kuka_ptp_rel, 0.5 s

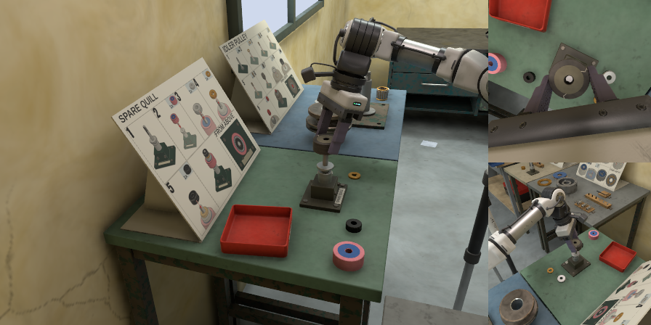R joints 42 99 -72 120 91 -93 -120, 681 149 140, 29 9 -95, 31 -95 0, 55. Torso joints 587. Camera 820 976 545, 4 -88 -47, -100 -2 -6

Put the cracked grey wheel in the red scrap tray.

PTP_REL {A1 -8.22, A2 3.36, A3 0.04, A4 -12.96, A5 1.25, A6 -0.92, A7 -5.85}
GRIP(45.0)
